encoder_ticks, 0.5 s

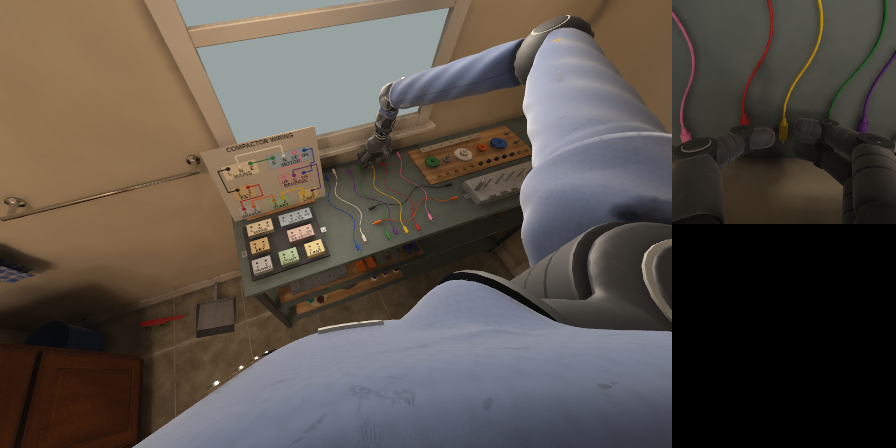R joints 87 45 -124 77 -48 0 37, 870 -474 895, 15 -1 -99, 4 100 0, 20, tips 0 -22 159, 15 21 160, -15 21 160. Torso joints 933. Base. Head -19 58. Camera 123 -31 1733, 49 -17 -85, -33 -94 0
3039,2560,641,2919,1507,2051,2467,20,0,-22,159,15,21,160,-15,21,160,933,0,0,2048,1830,2711

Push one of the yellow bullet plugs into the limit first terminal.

3039,2559,641,2919,1509,2047,2460,20,0,-22,159,15,21,160,-15,21,160,933,0,0,2048,1830,2711
